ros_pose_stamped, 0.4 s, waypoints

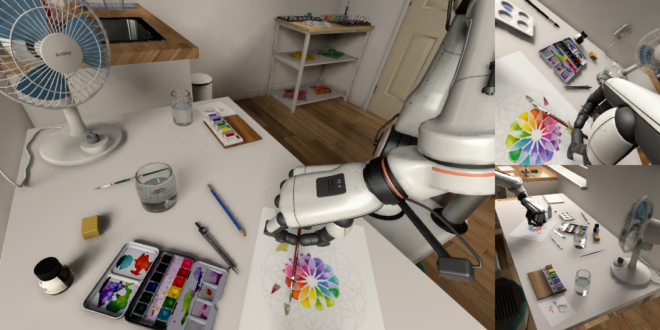R 450 70 40, -13 -17 -98, 81 -59 0, 0, tips 24 56 155, 27 77 156, 9 64 89, -15 61 80, -31 57 75. Base. Camera 686 247 436, -41 -66 -63, -87 48 7
pose: {position: {x: 0.4505, y: 0.0705, z: 0.0396}, orientation: {x: 0.887, y: 0.449, z: -0.096, w: 0.048}}
gripper: {position: 0.0000}
thumb: {thumb_x: 0.0243, thumb_y: 0.0559, thumb_z: 0.1550}
index: {index_x: 0.0267, index_y: 0.0769, index_z: 0.1560}
middle: {middle_x: 0.0094, middle_y: 0.0642, middle_z: 0.0889}
ring: {ring_x: -0.0147, ring_y: 0.0613, ring_z: 0.0799}
little: {little_x: -0.0314, little_y: 0.0566, little_z: 0.0745}
base: {forward: 0.0000, left: 0.0000, turn_left: 0.000}

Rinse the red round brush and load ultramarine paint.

pose: {position: {x: 0.4495, y: 0.0687, z: 0.0436}, orientation: {x: 0.889, y: 0.444, z: -0.103, w: 0.050}}
thumb: {thumb_x: 0.0256, thumb_y: 0.0611, thumb_z: 0.1520}
index: {index_x: 0.0276, index_y: 0.0718, index_z: 0.1533}
ring: {ring_x: -0.0141, ring_y: 0.0613, ring_z: 0.0801}
little: {little_x: -0.0306, little_y: 0.0565, little_z: 0.0749}
base: {forward: 0.0001, left: 0.0001, turn_left: 0.000}
